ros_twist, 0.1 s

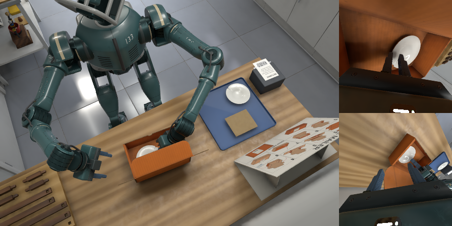R 572 -185 197, 0 42 -91, -80 55 25, 65. L 544 33 36, 0 -51 -86, 1 -86 51, 16. Base. Camera 910 -34 1121, -44 14 -89, 36 93 -3

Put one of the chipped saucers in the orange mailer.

right_twist: {linear: {x: 0.000, y: 0.000, z: 0.000}, angular: {x: 0.00, y: 0.00, z: 0.00}}
right_gripper: {position: 0.065}
left_twist: {linear: {x: -0.002, y: 0.010, z: -0.028}, angular: {x: 0.08, y: 0.01, z: 0.04}}
left_gripper: {position: 0.016}
cmd_vel: {linear: {x: 0.000, y: 0.000}, angular: {z: 0.00}}
